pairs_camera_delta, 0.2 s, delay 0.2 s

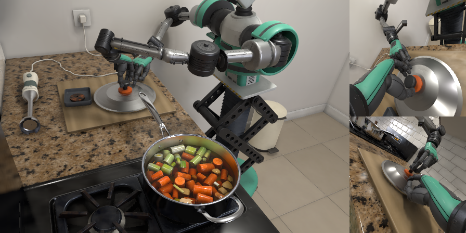R -163 -148 1236, -25 96 15, -35 6 -94, 0, tips 33 78 95, 28 110 121, 5 40 64, -10 37 59, -22 37 54. L -197 -141 1099, -6 82 57, -31 53 -79, 42, tips 14 -17 124, 24 -74 125, 6 -74 125, -10 -43 56, -22 -42 51. Base. Camera 1521, 7 -82 -57

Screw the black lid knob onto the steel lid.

R: position x=+0 y=+1 z=+1 rotation rx=+0.5 ry=+0.2 rz=+0.0 thumb thumb_x=+0 thumb_y=+0 thumb_z=+0 index index_x=+0 index_y=-5 index_z=+2 middle middle_x=+0 middle_y=+0 middle_z=+0 ring ring_x=+0 ring_y=+0 ring_z=+0 little little_x=+0 little_y=+0 little_z=+0 | L: position x=-1 y=+1 z=+1 rotation rx=+2.1 ry=-29.4 rz=-20.7 grip=+5 thumb thumb_x=+1 thumb_y=+2 thumb_z=+0 index index_x=+0 index_y=-3 index_z=+0 middle middle_x=+0 middle_y=-3 middle_z=+0 ring ring_x=+0 ring_y=+2 ring_z=+8 little little_x=+0 little_y=+2 little_z=+5 | base forward=+0 left=+0 turn_left=+0.0
